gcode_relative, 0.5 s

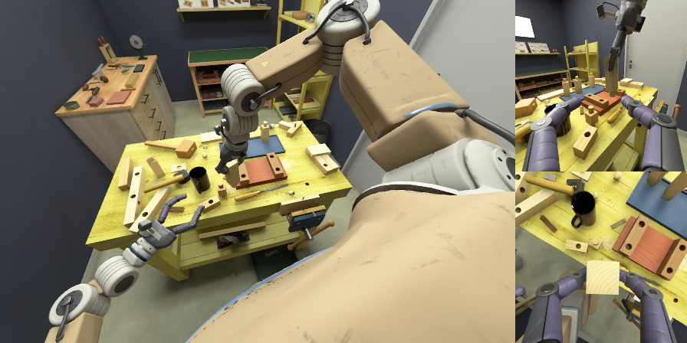R 447 -243 1137, 33 2 -95, 4 -100 0, 31, tips 0 -23 145, 0 25 146. L 432 -76 1099, 31 -95 0, -95 -31 0, 60, tips 0 39 146, 0 -38 146. Base. Head -40 48. Camera 76 -52 1573, 51 -43 -74, -64 -77 0

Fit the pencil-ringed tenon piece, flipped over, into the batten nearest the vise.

T1 G91 G1 X-4.3 Y-120.0 Z-2.4 A0.8 B-0.9 C-16.9 S16.7
T2 G91 G1 X0.1 Y-0.4 Z0.0 A0.0 B0.0 C0.0 S59.9
